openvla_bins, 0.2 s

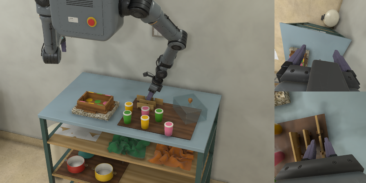R 79 38 2429, -33 76 57, 33 -47 82, 30. L -501 -250 2470, 1 87 50, 29 -48 83, 94. Base. Camera 1288, 0 -87 -50

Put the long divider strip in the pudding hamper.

128 130 130 128 129 127 0 128 128 128 128 128 128 255 128 128 128
